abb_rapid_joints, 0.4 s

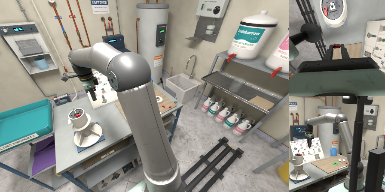R joints 1 23 13 83 -6 74 108, 570 82 316, 0 -1 -100, 100 -8 0, 24. Torso joints 535. Base. Camera 4 105 736, 65 -41 -65, -54 -84 0
MoveAbsJ [0.8,23.0,13.4,83.5,-6.0,74.3,108.0], vmax, fine, tool0;
g_MoveTo 24.4;
Set_torso [535.1];
Set_base [0.0,0.0,0.0];

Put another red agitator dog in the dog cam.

MoveAbsJ [-7.2,28.0,14.6,77.2,-7.3,75.7,114.4], vmax, fine, tool0;
g_MoveTo 0.4;
